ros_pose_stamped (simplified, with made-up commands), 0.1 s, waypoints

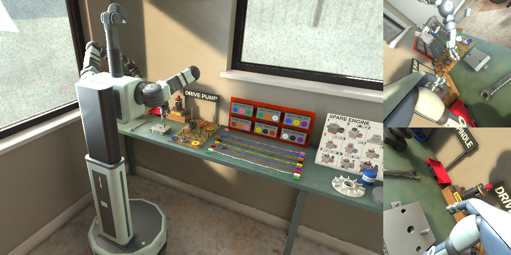R 423 -41 887, 0 0 -100, 94 33 0, 81, tips 13 -10 103, 20 87 105, 5 90 105, -8 34 55. L 518 207 1013, 0 0 -100, -7 100 0, 81, tips 13 10 103, 18 -89 104, 3 -89 105, -11 -90 102. Base. Camera -927 -934 1638, 79 40 -46, 46 -89 2
right_pose: {position: {x: 0.4233, y: -0.0409, z: 0.8868}, orientation: {x: 0.579, y: 0.815, z: 0.000, w: 0.001}}
right_gripper: {position: 0.0806}
right_thumb: {thumb_x: 0.0131, thumb_y: -0.0102, thumb_z: 0.1028}
right_index: {index_x: 0.0198, index_y: 0.0869, index_z: 0.1050}
right_middle: {middle_x: 0.0052, middle_y: 0.0896, middle_z: 0.1053}
right_ring: {ring_x: -0.0083, ring_y: 0.0339, ring_z: 0.0552}
left_pose: {position: {x: 0.5181, y: 0.2069, z: 1.0134}, orientation: {x: -0.037, y: 0.999, z: -0.001, w: 0.002}}
left_gripper: {position: 0.0806}
left_thumb: {thumb_x: 0.0126, thumb_y: 0.0103, thumb_z: 0.1033}
left_index: {index_x: 0.0177, index_y: -0.0890, index_z: 0.1043}
left_middle: {middle_x: 0.0034, middle_y: -0.0895, middle_z: 0.1053}
left_ring: {ring_x: -0.0106, ring_y: -0.0901, ring_z: 0.1021}
base: {forward: 0.0000, left: 0.0000, turn_left: 0.000}

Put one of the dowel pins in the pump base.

right_pose: {position: {x: 0.4233, y: -0.0411, z: 0.8855}, orientation: {x: 0.579, y: 0.815, z: 0.003, w: -0.001}}
right_thumb: {thumb_x: 0.0126, thumb_y: -0.0058, thumb_z: 0.1038}
right_index: {index_x: 0.0199, index_y: 0.0871, index_z: 0.1044}
right_middle: {middle_x: 0.0055, middle_y: 0.0893, middle_z: 0.1053}
right_ring: {ring_x: -0.0083, ring_y: 0.0338, ring_z: 0.0546}
left_pose: {position: {x: 0.5181, y: 0.2076, z: 1.0132}, orientation: {x: -0.039, y: 0.999, z: -0.001, w: 0.000}}
